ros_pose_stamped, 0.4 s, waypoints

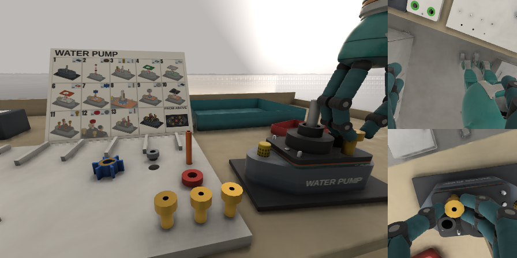R 280 -372 111, -1 0 -100, 47 88 -1, 19, tips 0 -18 145, 12 18 147, -12 18 147. L 344 276 398, 0 0 -100, 0 -100 0, 126, tips 0 75 145, 12 -74 147, -12 -74 147. Base. Head -29 18. Camera 190 -45 188, 83 -45 -31, -48 -88 0
right_pose: {position: {x: 0.2799, y: -0.3721, z: 0.1110}, orientation: {x: -0.241, y: -0.971, z: 0.003, w: 0.006}}
right_gripper: {position: 0.0192}
right_thumb: {thumb_x: 0.0000, thumb_y: -0.0182, thumb_z: 0.1453}
right_index: {index_x: 0.0115, index_y: 0.0181, index_z: 0.1467}
right_middle: {middle_x: -0.0115, middle_y: 0.0180, middle_z: 0.1468}
left_pose: {position: {x: 0.3438, y: 0.2756, z: 0.3977}, orientation: {x: 1.000, y: 0.001, z: 0.000, w: 0.000}}
left_gripper: {position: 0.1261}
left_thumb: {thumb_x: 0.0000, thumb_y: 0.0751, thumb_z: 0.1454}
left_index: {index_x: 0.0115, index_y: -0.0741, index_z: 0.1465}
left_middle: {middle_x: -0.0115, middle_y: -0.0741, middle_z: 0.1465}
base: {forward: 0.0000, left: 0.0000, turn_left: 0.000}
head: {pan: -0.499, tilt: 0.319}

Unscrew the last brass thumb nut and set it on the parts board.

right_pose: {position: {x: 0.2798, y: -0.3722, z: 0.1108}, orientation: {x: -0.053, y: -0.999, z: 0.004, w: 0.005}}
right_gripper: {position: 0.0010}
right_thumb: {thumb_x: 0.0000, thumb_y: -0.0033, thumb_z: 0.1393}
right_index: {index_x: 0.0115, index_y: 0.0058, index_z: 0.1421}
right_middle: {middle_x: -0.0115, middle_y: 0.0068, middle_z: 0.1427}
left_pose: {position: {x: 0.3437, y: 0.2754, z: 0.3977}, orientation: {x: 1.000, y: 0.001, z: 0.000, w: 0.000}}
base: {forward: 0.0001, left: 0.0000, turn_left: 0.000}
head: {pan: -0.496, tilt: 0.317}
